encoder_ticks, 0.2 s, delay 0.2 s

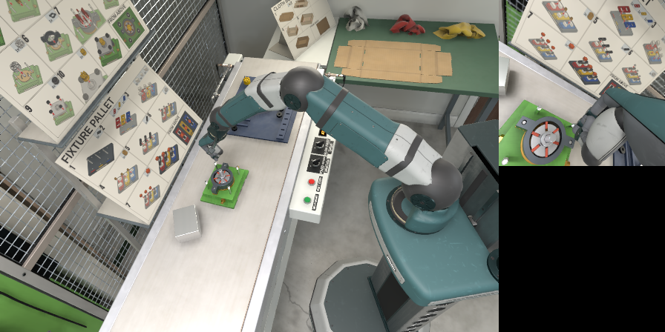R joints 42 59 75 20 -1, 558 -433 143, -16 12 -98, 74 -64 -20, 0, tips 22 44 81, 17 48 125, 6 43 75. Torso joints 866. Base. Camera 425 347 1077, 1 -61 -79, -98 13 -12
2529,2722,2903,2277,2032,0,22,44,81,17,48,125,6,43,75,866,0,0,2048

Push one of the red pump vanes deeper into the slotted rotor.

2514,2760,2824,2353,1856,0,21,44,81,17,49,125,6,43,75,866,0,0,2048
